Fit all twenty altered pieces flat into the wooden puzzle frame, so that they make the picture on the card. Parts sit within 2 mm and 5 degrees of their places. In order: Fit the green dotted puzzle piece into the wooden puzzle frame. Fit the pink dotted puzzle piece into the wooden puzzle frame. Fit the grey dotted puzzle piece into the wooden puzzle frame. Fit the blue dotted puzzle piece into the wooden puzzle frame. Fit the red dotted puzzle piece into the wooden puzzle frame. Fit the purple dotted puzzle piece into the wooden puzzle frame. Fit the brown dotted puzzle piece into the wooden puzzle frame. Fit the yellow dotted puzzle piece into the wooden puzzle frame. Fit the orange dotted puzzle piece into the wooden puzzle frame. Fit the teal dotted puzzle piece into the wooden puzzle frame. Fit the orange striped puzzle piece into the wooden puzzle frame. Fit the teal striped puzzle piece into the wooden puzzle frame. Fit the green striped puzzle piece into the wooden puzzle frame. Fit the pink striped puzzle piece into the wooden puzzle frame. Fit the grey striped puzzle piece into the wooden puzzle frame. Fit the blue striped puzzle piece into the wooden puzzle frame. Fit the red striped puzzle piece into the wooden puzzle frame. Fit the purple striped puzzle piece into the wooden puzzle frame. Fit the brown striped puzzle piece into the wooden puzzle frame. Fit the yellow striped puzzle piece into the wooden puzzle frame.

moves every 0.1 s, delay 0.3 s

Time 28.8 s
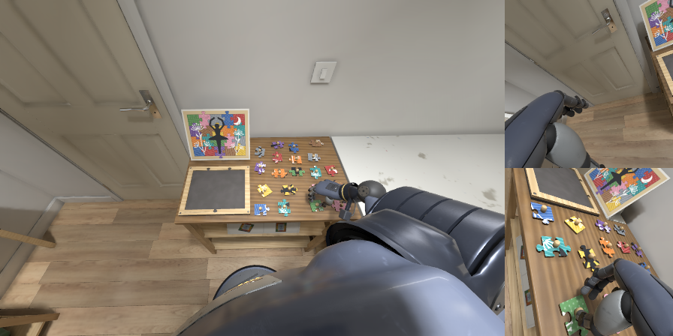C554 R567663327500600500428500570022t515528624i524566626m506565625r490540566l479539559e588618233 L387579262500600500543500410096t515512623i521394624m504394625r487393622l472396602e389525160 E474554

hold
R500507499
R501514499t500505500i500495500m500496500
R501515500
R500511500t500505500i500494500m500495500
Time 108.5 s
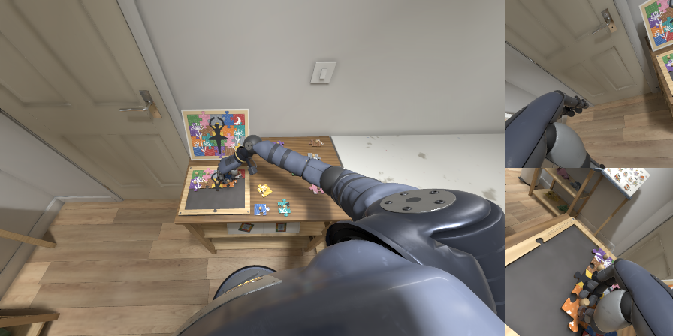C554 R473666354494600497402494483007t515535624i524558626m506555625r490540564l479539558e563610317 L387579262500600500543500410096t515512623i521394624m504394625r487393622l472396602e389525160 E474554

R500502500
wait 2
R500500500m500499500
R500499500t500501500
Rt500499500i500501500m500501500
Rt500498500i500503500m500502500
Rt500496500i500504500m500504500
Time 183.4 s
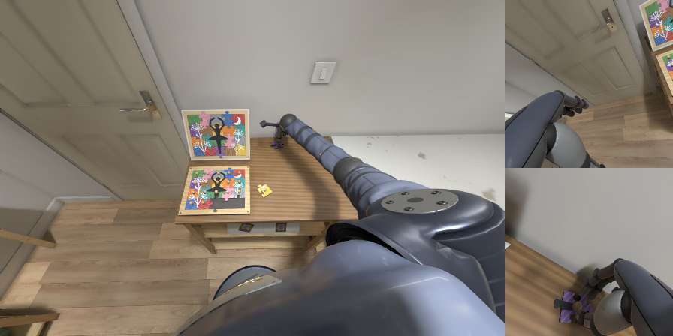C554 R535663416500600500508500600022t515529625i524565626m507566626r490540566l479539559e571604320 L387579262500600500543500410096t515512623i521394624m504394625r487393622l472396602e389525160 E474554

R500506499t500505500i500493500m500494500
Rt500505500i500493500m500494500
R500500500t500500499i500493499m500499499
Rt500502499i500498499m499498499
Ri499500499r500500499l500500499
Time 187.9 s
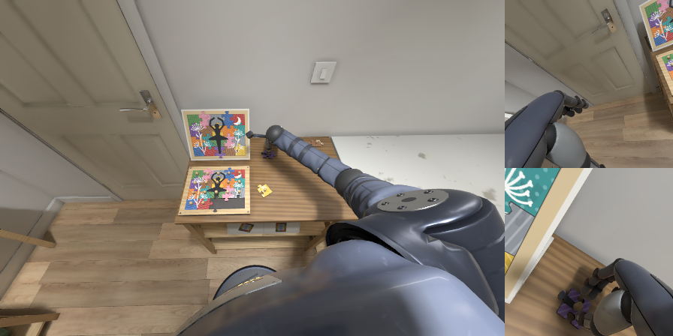C554 R521664398500600499503501600023t515528625i524566626m506566626r490540566l478539559e573610314 L387579262500600500543500410096t515512623i521394624m504394625r487393622l472396602e389525160 E474554

R501499501500461501500
R500498501501463501500e502482514
R500499501501464501500
R501499501501470500500
R500499500500478501500
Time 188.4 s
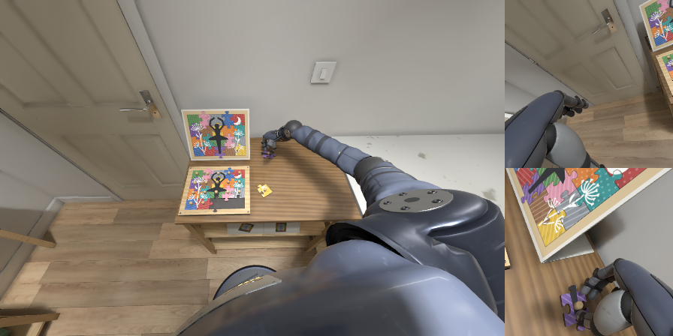C554 R521664398500600499433500575023t515528625i524566626m506566626r490540566l478539559e584600318 L387579262500600500543500410096t515512623i521394624m504394625r487393622l472396602e389525160 E474554

R500499499500487501500
hold
hold
hold
hold
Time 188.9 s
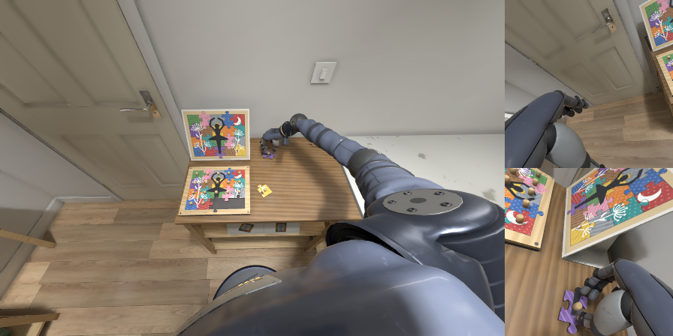C554 R521664398499600501409499541023t515528625i524566626m506566626r490540566l478539559e580597322 L387579262500600500543500410096t515512623i521394624m504394625r487393622l472396602e389525160 E474554

R500508501500500499500
R500514500t500507500i500495500m500495500
R500514500i500494500m500494500
R500511500t500507500i500494500m500494500
R500506500t500506499i500493499m500494499
Rt500506499i500494499m500494499
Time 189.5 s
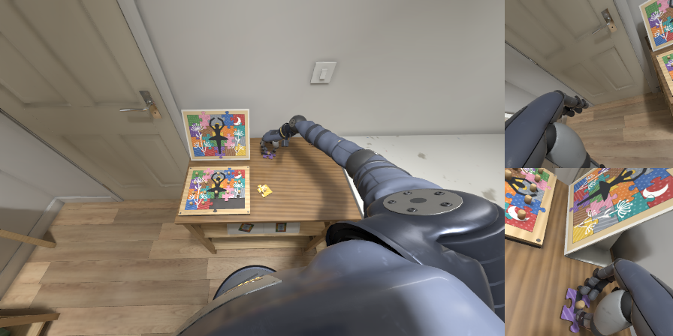C554 R521667398500600500409500541020t515529625i524565626m506564626r490540566l478539559e578598322 L387579262500600500543500410096t515512623i521394624m504394625r487393622l472396602e389525160 E474554

Rt500501500i500497500m500499500
Rt501502499i500500499m500500499
Ri499500499r500500499l501500499
hold
R500495500
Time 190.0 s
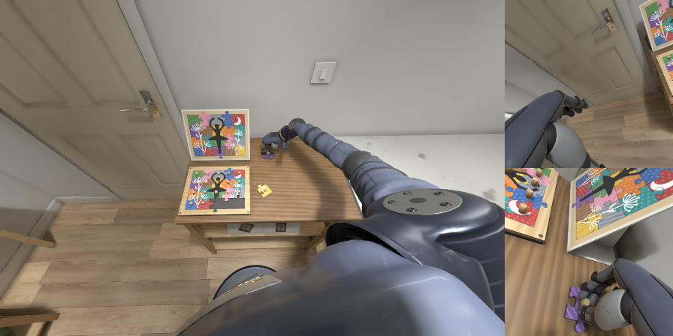C554 R521670398500600500409500541006t515535625i524557626m506557626r490540566l478539559e577599322 L387579262500600500543500410096t515512623i521394624m504394625r487393622l472396602e389525160 E474554

R500488500
R501480500
R501476499
R500483500
hold
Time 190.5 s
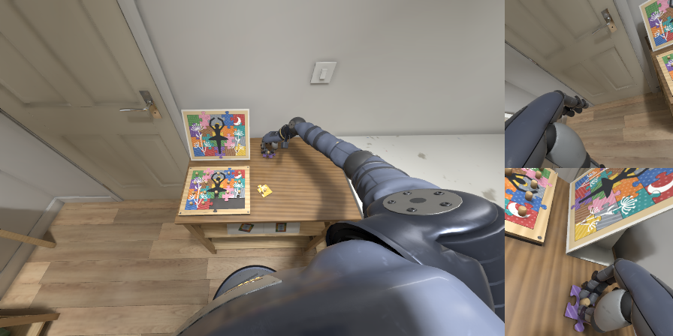C554 R521667398500600500409500541007t515536624i523558625m506558625r490540565l479539558e578599322 L387579262500600500543500410096t515512623i521394624m504394625r487393622l472396602e389525160 E474554

hold
hold
R496498493499503500500
R490496484499507500500
R482495471500514500500
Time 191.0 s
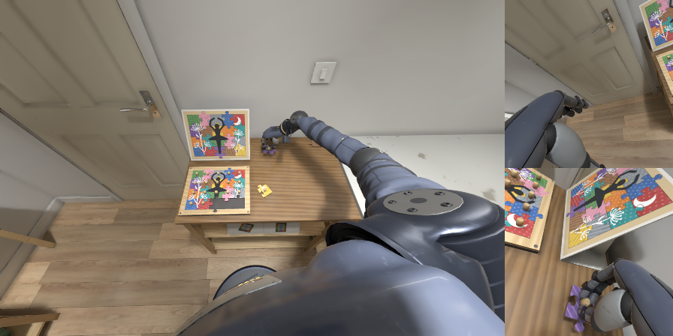C554 R521661398500600500409500541007t515536624i523558625m506558625r490540565l479539558e581596322 L387579262500600500543500410096t515512623i521394624m504394625r487393622l472396602e389525160 E474554

R474494461500519500500
R467495456500522500500
R464497455500523501500
R463498457500523501500
R463498459500524500500
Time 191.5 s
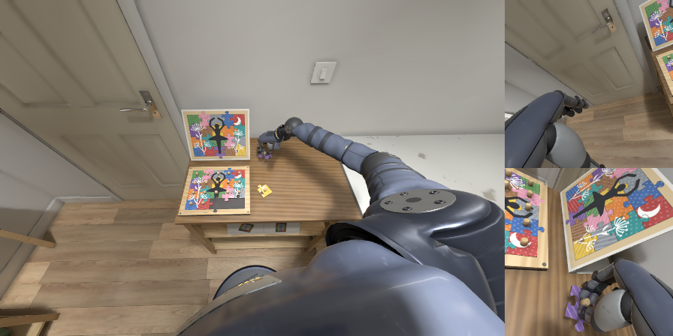C554 R514659387500600500418500558007t515536624i523558625m506558625r490540565l479539558e588596318 L387579262500600500543500410096t515512623i521394624m504394625r487393622l472396602e389525160 E474554

R462499459500524500500
R462500459499524500500
R462500459499524500500e456531485
R461501460500523500500
R461502460500523499500
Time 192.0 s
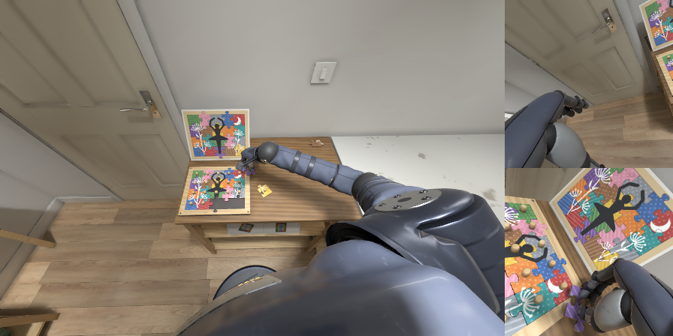C554 R494658363499600500450499587007t515536624i523558625m506558625r490540565l479539558e581610309 L387579262500600500543500410096t515512623i521394624m504394625r487393622l472396602e389525160 E474554

R461503459499523499500
R462504459499523499500
R465506462500521499500e447510477
R473508470500516499500e461504482
R483510481500510500500
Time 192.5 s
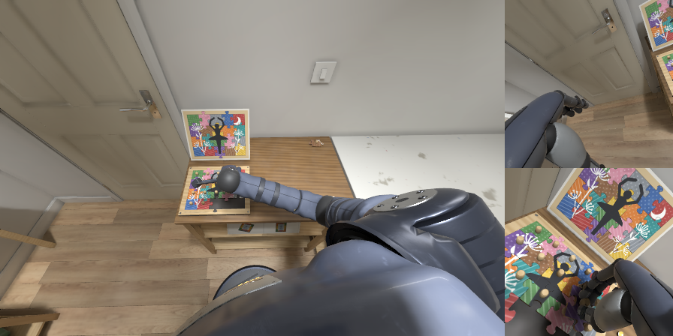C554 R473658341498600500492500600007t515536624i523558625m506558625r490540565l479539558e554625299 L387579262500600500543500410096t515512623i521394624m504394625r487393622l472396602e389525160 E474554

R492512491
R499512498499501500500
R501509500
R500507500
hold
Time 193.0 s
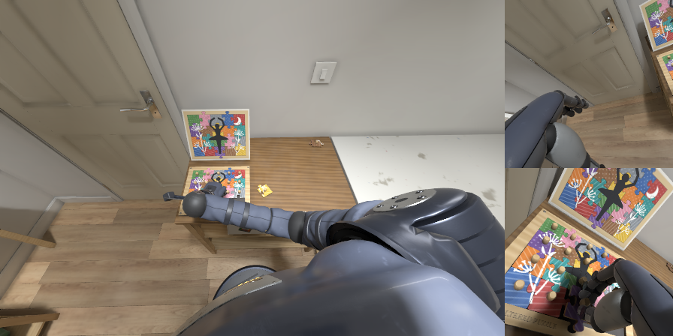C554 R461663328499600500517500598007t515536624i523558625m506558625r490540565l479539558e536628290 L387579262500600500543500410096t515512623i521394624m504394625r487393622l472396602e389525160 E474554

hold
hold
hold
R500501501501500499500
R500502500
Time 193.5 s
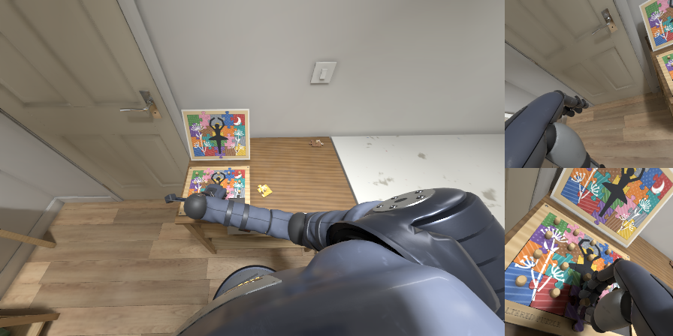C554 R461666328499600499517501598007t515536624i523558625m506558625r490540565l479539558e536628289 L387579262500600500543500410096t515512623i521394624m504394625r487393622l472396602e389525160 E474554

R500503500
R500504500
R500504500
R500504500
hold
hold
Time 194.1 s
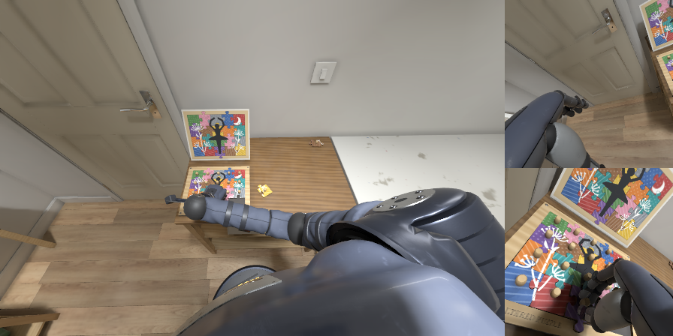C554 R461667328500600500518500598007t515536624i523558625m506558625r490540565l479539558e536628289 L387579262500600500543500410096t515512623i521394624m504394625r487393622l472396602e389525160 E474554

hold
Rt500501500i500499500
R501499500t499500500i500499500
Rt500498500i500502500m500502500
Rt500497500i500503500m500503500
Rt500496500i500505500m500505500
R500498500t500495500i500505500m500505500
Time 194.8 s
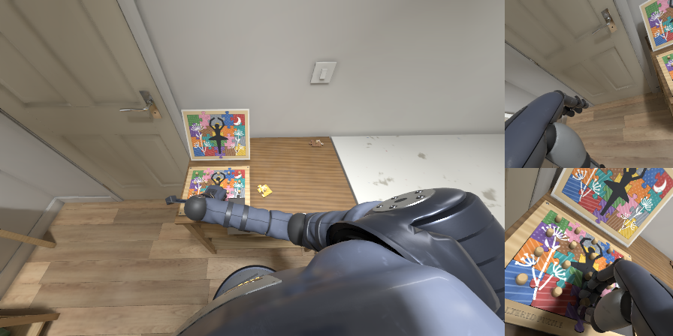C554 R461668328500600500517500598008t515535624i524558625m506558625r490540565l479539558e536628288 L387579262500600500543500410096t515512623i521394624m504394625r487393622l472396602e389525160 E474554

R500490500t500496500i500504500m500504500r500500501l500500501
R501482501
R507484505500501500500
R516490512
R530492522e526498512
